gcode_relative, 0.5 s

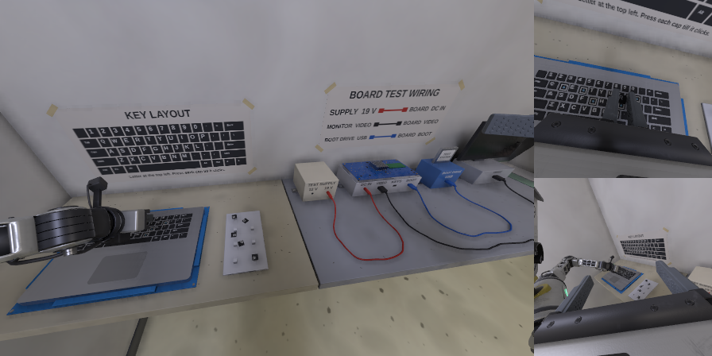R 228 -251 382, 62 79 -7, 78 -62 -11, 110. L 517 274 61, 73 -4 -68, -5 -100 0, 15. Base. Camera 127 -13 437, 81 -12 -57, -15 -99 0

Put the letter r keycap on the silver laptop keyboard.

T2 G91 G1 X12.1 Y67.2 Z-15.9 A0.3 B-0.1 C2.3 S12.0
